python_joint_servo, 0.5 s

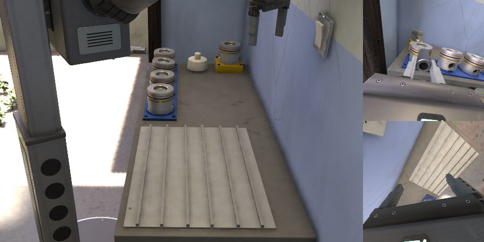R joints 149 52 -136 120 -78 30 -138, 417 -402 409, 0 0 -100, -97 -26 0, 110. L joints 23 65 -107 62 83 24 -86, 423 520 97, 86 -51 -3, -52 -86 0, 33. Torso joints 831. Base. Camera -281 -1169 700, 44 76 -47, 87 -50 2
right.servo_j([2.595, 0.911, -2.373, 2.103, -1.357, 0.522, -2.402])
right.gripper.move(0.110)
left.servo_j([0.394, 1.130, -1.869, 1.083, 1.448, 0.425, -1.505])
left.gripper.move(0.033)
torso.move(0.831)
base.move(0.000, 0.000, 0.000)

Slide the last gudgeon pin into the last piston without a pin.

right.servo_j([2.597, 0.910, -2.373, 2.104, -1.359, 0.524, -2.401])
left.servo_j([0.155, 0.753, -1.202, 0.516, 1.368, 0.850, -1.331])
left.gripper.move(0.018)
